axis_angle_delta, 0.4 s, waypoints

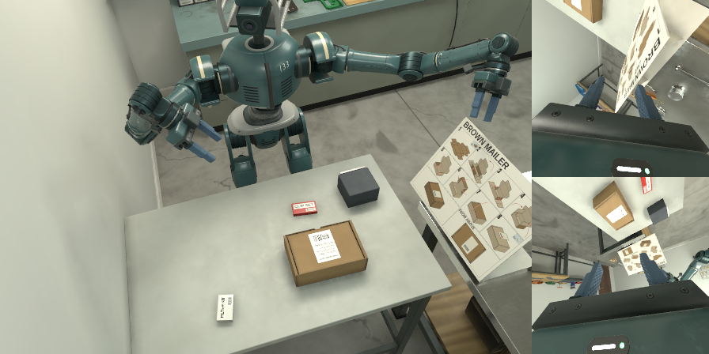R 509 -235 516, 24 62 -75, -93 37 0, 66. L 516 564 405, 53 -42 -73, 0 86 -50, 55. Base. Camera 1304 -228 1284, -64 10 -76, 24 97 -8

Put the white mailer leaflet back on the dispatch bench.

right position: 0.0 0.0 0.0
left position: 0.0 0.0 0.0; rotation: 0.16 0.04 0.99 0.1
base: 2.5 1.0 0.0
